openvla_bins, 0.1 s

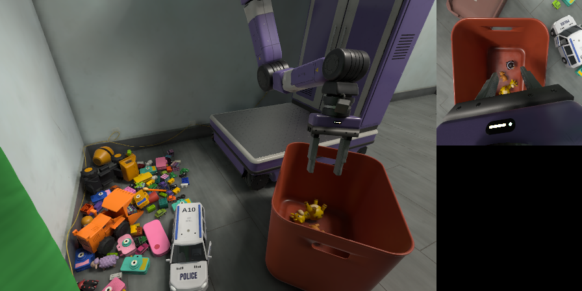R 285 62 582, -6 96 27, -99 -9 11, 58. Camera 690, 1 -86 -52

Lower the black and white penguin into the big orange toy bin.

done
